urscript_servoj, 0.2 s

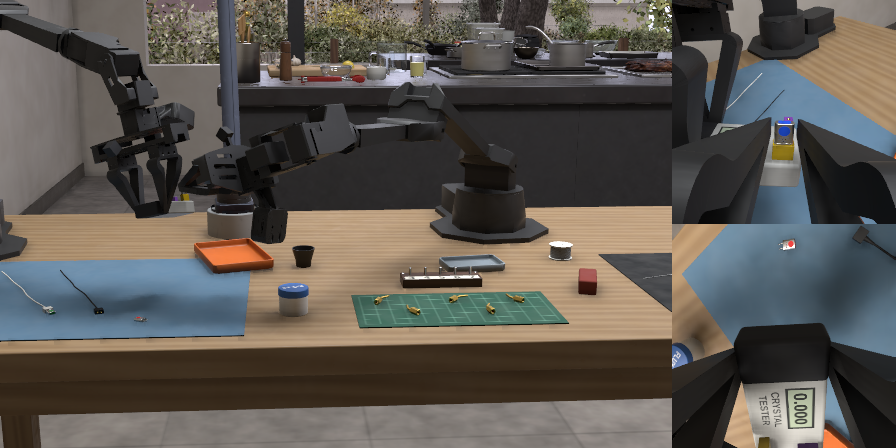R joints 45 14 89 -1 60 -96, 402 -132 139, 21 19 -96, -59 -76 -28, 41. L joints 43 60 27 67 86 85, 372 -83 158, -57 -72 -38, -74 66 -15, 14. Camera 1689 -90 413, -96 16 -23, 16 99 0
servoj([0.7879, 0.2452, 1.5541, -0.0222, 1.0556, -1.6796]) # right
rq_move(97) # right
servoj([0.7568, 1.0522, 0.4769, 1.1776, 1.5071, 1.4827]) # left
rq_move(200) # left

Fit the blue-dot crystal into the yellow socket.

servoj([0.7879, 0.2452, 1.5541, -0.0225, 1.0566, -1.6796]) # right
rq_move(113) # right
servoj([0.7568, 1.0522, 0.4765, 1.1810, 1.5070, 1.4826]) # left
rq_move(159) # left
